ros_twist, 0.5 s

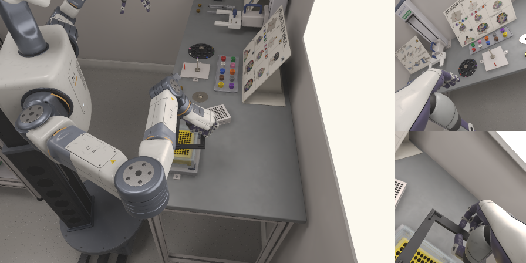R 499 -175 154, 2 1 -100, 97 -24 2, 4, tips 18 33 106, 19 59 108, 6 45 62, -10 42 56, -22 42 51. L 344 517 272, 0 0 -100, -100 0 0, 96, tips 15 12 123, 21 -106 124, 4 -106 125, -13 -107 122, -28 -104 102. Base. Camera 345 -775 869, 14 64 -75, 98 -22 0

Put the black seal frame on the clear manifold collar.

right_twist: {linear: {x: -0.050, y: 0.044, z: -0.097}, angular: {x: -0.01, y: 0.00, z: -0.12}}
right_gripper: {position: 0.000}
right_thumb: {thumb_x: 0.000, thumb_y: 0.000, thumb_z: 0.000}
right_index: {index_x: 0.000, index_y: 0.000, index_z: 0.000}
right_middle: {middle_x: 0.000, middle_y: 0.000, middle_z: 0.000}
right_ring: {ring_x: 0.000, ring_y: 0.000, ring_z: 0.000}
right_little: {little_x: 0.000, little_y: 0.000, little_z: 0.000}
left_twist: {linear: {x: 0.000, y: 0.000, z: 0.000}, angular: {x: 0.00, y: 0.00, z: 0.00}}
left_gripper: {position: 0.096}
left_thumb: {thumb_x: 0.000, thumb_y: 0.000, thumb_z: 0.000}
left_index: {index_x: 0.000, index_y: 0.000, index_z: 0.000}
left_middle: {middle_x: 0.000, middle_y: 0.000, middle_z: 0.000}
left_ring: {ring_x: 0.000, ring_y: 0.000, ring_z: 0.000}
left_little: {little_x: 0.000, little_y: 0.000, little_z: 0.000}
cmd_vel: {linear: {x: 0.000, y: 0.000}, angular: {z: 0.000}}
